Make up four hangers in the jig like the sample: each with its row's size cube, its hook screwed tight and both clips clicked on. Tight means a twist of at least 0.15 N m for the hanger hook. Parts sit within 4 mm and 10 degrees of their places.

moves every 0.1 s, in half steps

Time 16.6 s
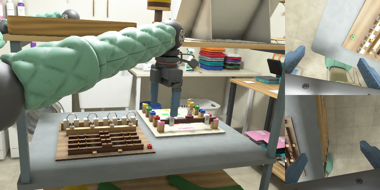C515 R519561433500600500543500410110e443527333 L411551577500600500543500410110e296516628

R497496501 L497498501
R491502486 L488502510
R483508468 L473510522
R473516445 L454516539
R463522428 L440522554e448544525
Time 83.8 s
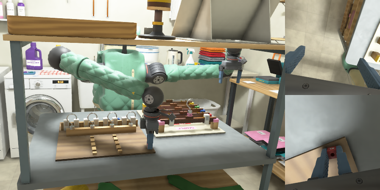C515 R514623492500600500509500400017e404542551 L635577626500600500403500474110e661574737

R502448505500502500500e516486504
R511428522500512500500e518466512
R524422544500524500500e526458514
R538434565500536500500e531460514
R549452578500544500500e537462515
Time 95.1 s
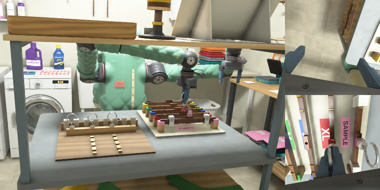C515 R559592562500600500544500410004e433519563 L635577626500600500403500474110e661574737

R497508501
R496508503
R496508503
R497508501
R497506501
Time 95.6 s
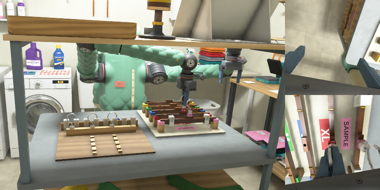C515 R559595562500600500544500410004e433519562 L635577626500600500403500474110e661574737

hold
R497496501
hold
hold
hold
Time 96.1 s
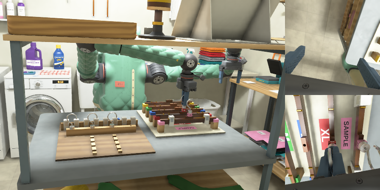C515 R559596562500600500544501410004e433520562 L635577626500600500403500474110e661574737

hold
hold
R499498502498504499500
R499498502498518499500
R497498501500536500500
R497498501500562500500e518482514
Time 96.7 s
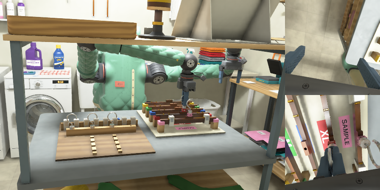C515 R559596562500600500525500403004e433518563 L635577626500600500403500474110e661574737

R497498501500586500500
R497498501498598499500e524464527
R497498501498600499500e527460530
R497498501500598500500e527462530
R497498501500600500500
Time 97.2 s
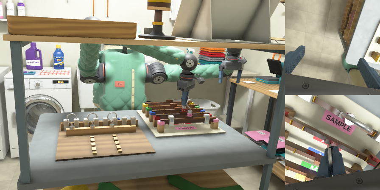C515 R559596562500600500445500416004e436506571 L635577626500600500404500474110e661574737

R497498501500598500500e531464535
R497498501498598499500
R497498501498602499500e536462542
R497498501500598500500
R497498501500598500500e544466546
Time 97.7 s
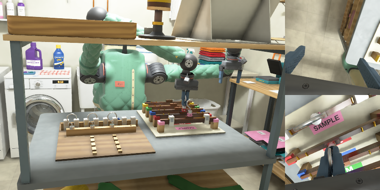C515 R559596561500600501400500504004e442494582 L635577626500600500404500474110e661574737

R497498501500600500500
R498498504497598501500e547468552
R496498503497594501500e536484530
R497500501500596500500e525500509
R496500500500594500500e522504505
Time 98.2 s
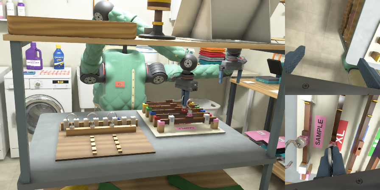C515 R559596562500600501443499582004e448485593 L635577626500600500404500474110e661574737

R497500501500594500500
R497500501498596499500e549482544
R497500501497568501500
hold
R497500501500504500500
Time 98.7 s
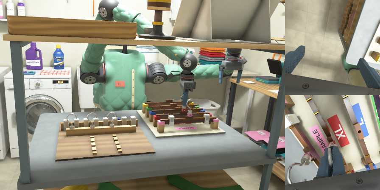C515 R559596562500600500497500600004e453481601 L635577626500600500403500474110e661574737

hold
R497496501
hold
hold
hold
R497498501498498499540
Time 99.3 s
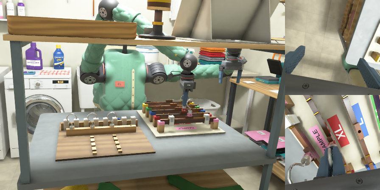C515 R559596562500600500497500600004e453481601 L635577626500600500403500474110e661574737

R497498501500496500540e508516484
R497500501500492500540e503526470
R497500501500480500525e487540448
R496498503500464500500e473554427
R496496500500432500500
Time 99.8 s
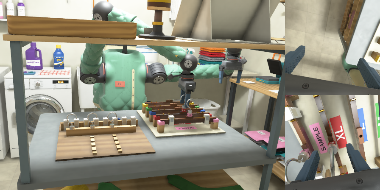C515 R559596562500600500474500597057e447486592 L635577626500600500404500474110e661574737

R497496501500406500500
R498498504500396500500e484560437
R498498504500392500500e487560443
R499496502500390500500e488562446
R497498501501392498500e491564450
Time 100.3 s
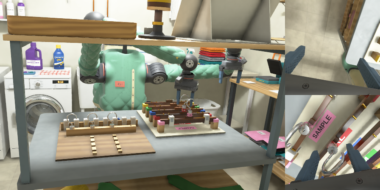C515 R559596562500600500404500529057e439500576 L635577626500600500404500474110e661574737

R497498501501392498500
R496498503500392500500e498562456
R496498503500392500500
R498496504500392500500e503558465
R497498501500392500500e505554469
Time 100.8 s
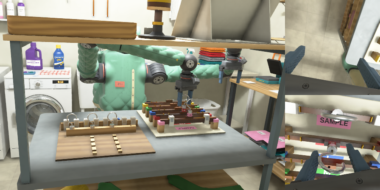C515 R559596562500600500419500441057e434515565 L635577626500600500403500474110e661574737

R499498502500394500500
R497498501500390500500e508556472
R497498501500390500500
R498496504500392500500e510550478
R496498503500390500500e510546481
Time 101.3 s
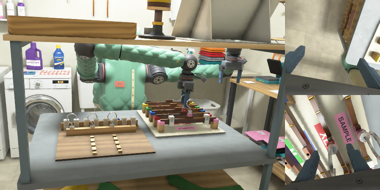C515 R559596562500600500519500402057e432527558 L635577625500600500403500474110e661574737

R497496501500392500500
R499498502500394500500e511548483
R499498502500392500500
R496498503500390500500e512542486
R497498501501394498500
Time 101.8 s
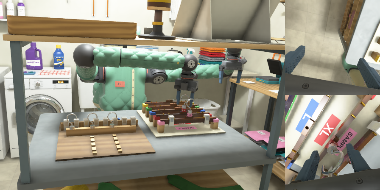C515 R559596562500600500594500466057e432538554 L635577626500600500403500474110e661574737

R497496501501394498500e513540489
R496498503500392500500
R496496503498390499500e515534492
R499498502498392499500
R497498501500392500500e517534493
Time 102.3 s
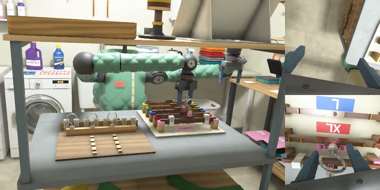C515 R559596562500600500578500563057e432546551 L635577626500600500404500474110e661574737

R497498501500392500500
R496496503500398500500e516530495
R496498503500438500500
R499496502
hold
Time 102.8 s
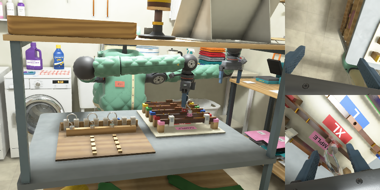C515 R559596562500600500530500596057e433551550 L635577626500600500403500474110e661574737

R497496501500500500500
hold
R496498503500500500460
R496498503500502500460
R497498501501506498460
R499496502501514498460
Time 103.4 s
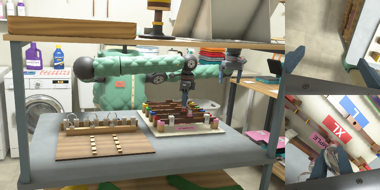C515 R559596561500600500533500595017e433552550 L635577626500600500403500474110e661574737

R499496502500526500479
R497496501500546500500e512490504
R496498503500566500500
R496498503500584500500e508482506
R497498501500598500500
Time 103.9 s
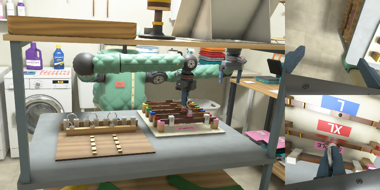C515 R559596562500600500580500560004e432547551 L635577626500600500403500474110e661574737

R497498501500602500500e511478508
R497498501500606500500
R499498502500606500500e511478508
R499498502500604500500
R496498503500604500500e510476510
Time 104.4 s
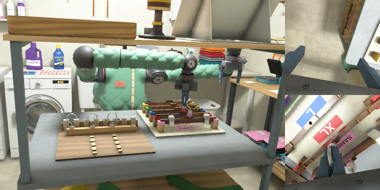C515 R559596562500600500594500466004e432540553 L635577626500600500403500474110e661574737

R496498503500604500500
R497498501500604500500e514474512
R499498502500604500500
R499498502498606499500e515470515
R497498501500604500500e516466517
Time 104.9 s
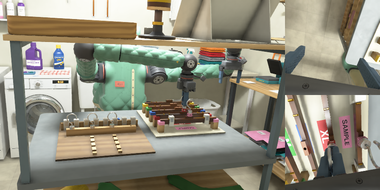C515 R559596562500600500524500403004e432530557 L635577626500600500403500474110e661574737

R497498501500604500500
R497498501500606500500e517468518
R497498501498602499500
R497498501498602499500e520466522
R497498501500606500500
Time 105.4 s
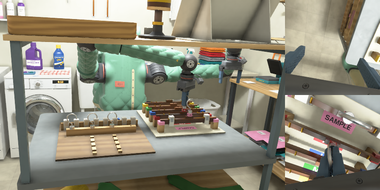C515 R559596562500600501432500427004e433519563 L635577626500600500403500474110e661574737

R497498501500606500500e523462526
R497498501498606499500
R497498501497602501500e527460530
R496498500498602499500
R496498500500604500500e530460537
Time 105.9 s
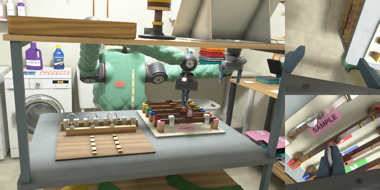C515 R559596562500600501402500518004e436506571 L635577626500600500404500474110e661574737

R498498499500604500500
R497498501497602501500e536460542
R497498501497602501500
R497498501497604501500e543460548
R497498501498602499500e545460551
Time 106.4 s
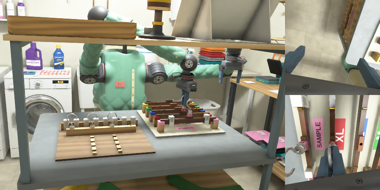C515 R559596562500600501460500592004e443493584 L635577626500600500403500474110e661574737

R497498501498596499500
R497498501500562500500
R497498501500520500500
hold
hold
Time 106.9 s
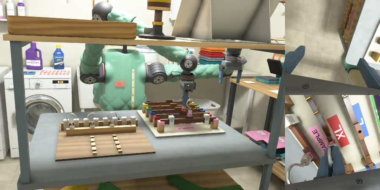C515 R559596562500600501497499600004e447487591 L635577625500600500403500474110e661574737

R496498503498498499540
R496498503498494499540
R497496501500480500540e511518488
R497496501500462500525
R497498501500432500500
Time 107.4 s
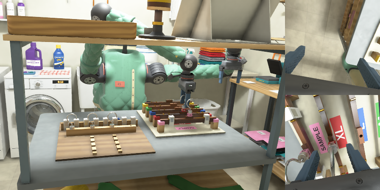C515 R559596562500600500475500597057e446489589 L635577626500600500403500474110e661574737

R497498501500404500500e485554442
R497498501500394500500
R496496503500394500500e488560446
R498496504500394500500e491560450
R498496504500390500500e492562451
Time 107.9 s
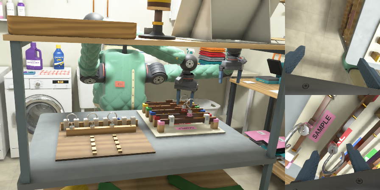C515 R559596562500600500405500530057e438501575 L635577626500600500404500474110e661574737

R497498501500390500500e495562454
R497498501501392498500e498562458
R497498501500392500500
R497498501500392500500e503558465
R496498503500392500500
